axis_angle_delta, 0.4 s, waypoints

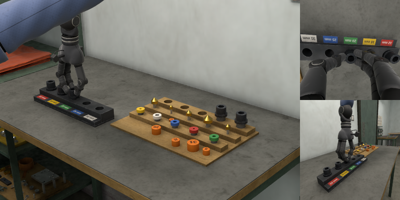R 608 71 80, -1 7 -100, -12 99 7, 21, tips 0 -23 176, 15 20 177, -15 23 177. Camera -223 -1445 751, 57 72 -39, 78 -63 -4

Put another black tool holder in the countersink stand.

position: 0.0 0.0 -0.4; rotation: 0.75 -0.65 0.06 0.3; gripper: 0.6; thumb: 0.0 2.7 -1.3; index: 0.0 -2.0 -0.8; middle: 0.0 -2.5 -1.1
